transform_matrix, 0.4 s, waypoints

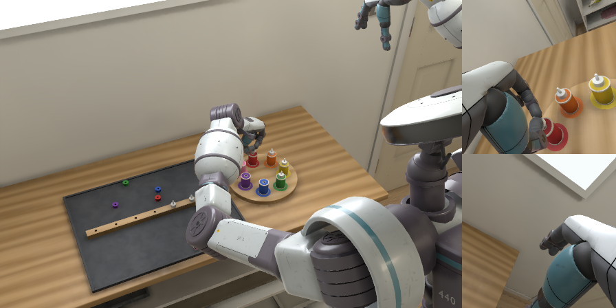R 694 -401 531, 0 0 -100, 99 -14 0, 119, tips 21 -14 152, 30 130 154, 6 130 155. L 857 -90 83, 4 -8 -100, -41 91 -9, 0, tips 24 -48 132, 28 -68 135, 9 -56 79. Camera -356 694 1272, 66 -38 -64, -49 -87 1
right matrix: 0.138 0.990 0.002 0.694 0.990 -0.138 -0.001 -0.401 -0.001 0.003 -1.000 0.531; gripper: 0.119; thumb: 0.021 -0.014 0.152; index: 0.030 0.130 0.154; middle: 0.006 0.130 0.155
left matrix: -0.912 -0.408 0.039 0.857 -0.410 0.909 -0.077 -0.090 -0.004 -0.087 -0.996 0.083; gripper: 0.000; thumb: 0.024 -0.048 0.132; index: 0.028 -0.068 0.135; middle: 0.009 -0.056 0.079

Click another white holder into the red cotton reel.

right matrix: 0.134 0.991 0.002 0.695 0.991 -0.134 -0.001 -0.401 0.000 0.002 -1.000 0.531
left matrix: -0.912 -0.409 0.038 0.857 -0.410 0.909 -0.076 -0.089 -0.004 -0.085 -0.996 0.076; thumb: 0.026 -0.054 0.130; index: 0.029 -0.062 0.132
